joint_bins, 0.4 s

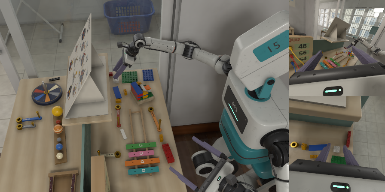R joints 54 63 -32 76 -116 77 5, 607 -536 70, 54 -4 -84, -8 -100 0, 54. L joints 4 46 26 138 -79 58 4, 413 179 268, 58 -81 -7, -74 -56 38, 128. Torso joints 204. Base. Camera 650 701 1165, -12 -68 -72, -99 17 0

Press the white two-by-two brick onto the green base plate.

124 128 128 127 129 123 125 107 128 128 128 128 128 128 128 255 128 128 128 128
